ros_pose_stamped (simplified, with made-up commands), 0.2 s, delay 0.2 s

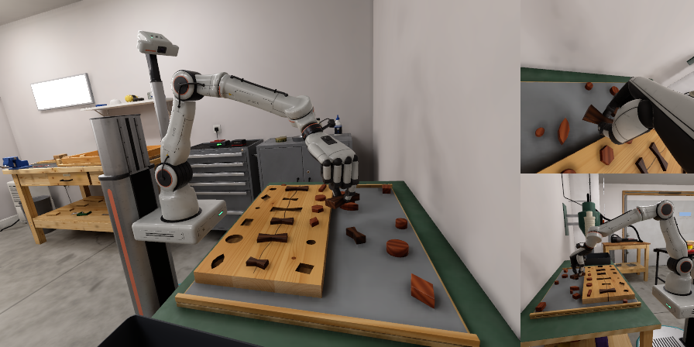R 716 -111 93, 5 -3 -100, 70 -71 6, 3, tips 22 49 176, 23 84 177, 9 64 90, -15 60 80, -31 60 72. Base. Camera 727 -876 369, -31 92 -25, 95 29 -10
pose: {position: {x: 0.7158, y: -0.1106, z: 0.0933}, orientation: {x: 0.925, y: 0.379, z: 0.019, w: 0.022}}
gripper: {position: 0.0034}
thumb: {thumb_x: 0.0218, thumb_y: 0.0492, thumb_z: 0.1757}
index: {index_x: 0.0227, index_y: 0.0841, index_z: 0.1773}
middle: {middle_x: 0.0090, middle_y: 0.0637, middle_z: 0.0895}
ring: {ring_x: -0.0146, ring_y: 0.0603, ring_z: 0.0799}
little: {little_x: -0.0311, little_y: 0.0597, little_z: 0.0724}
base: {forward: 0.0000, left: 0.0000, turn_left: 0.000}

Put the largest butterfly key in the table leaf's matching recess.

pose: {position: {x: 0.6524, y: -0.1091, z: 0.0926}, orientation: {x: 0.970, y: 0.240, z: 0.009, w: 0.023}}
gripper: {position: 0.0000}
thumb: {thumb_x: 0.0227, thumb_y: 0.0589, thumb_z: 0.1730}
index: {index_x: 0.0243, index_y: 0.0754, index_z: 0.1749}
middle: {middle_x: 0.0089, middle_y: 0.0631, middle_z: 0.0902}
ring: {ring_x: -0.0148, ring_y: 0.0607, ring_z: 0.0798}
little: {little_x: -0.0303, little_y: 0.0590, little_z: 0.0726}
